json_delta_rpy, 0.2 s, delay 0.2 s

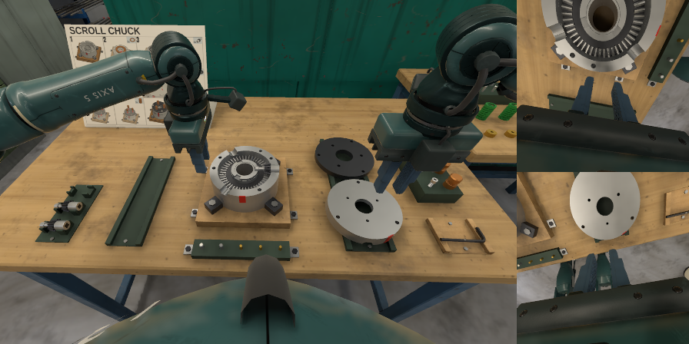R 358 -206 1040, 0 0 -100, -2 -100 0, 20. L 458 131 988, 2 0 -100, -100 0 -2, 29. Base. Head 2 47. Camera 109 2 1331, 68 2 -73, 3 -100 0

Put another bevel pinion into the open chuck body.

{"left": {"position": {"x": -8.3, "y": 52.7, "z": -4.2}}}
